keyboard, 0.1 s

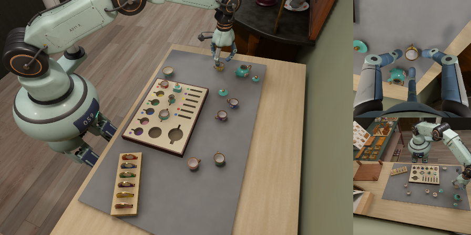R 144 608 764, -2 100 0, 45 1 89, 48, tips 0 -32 147, 28 16 146, -28 16 147. Base. Camera 682, -7 80 60, 100 8 0

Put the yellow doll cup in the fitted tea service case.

> f2 w1
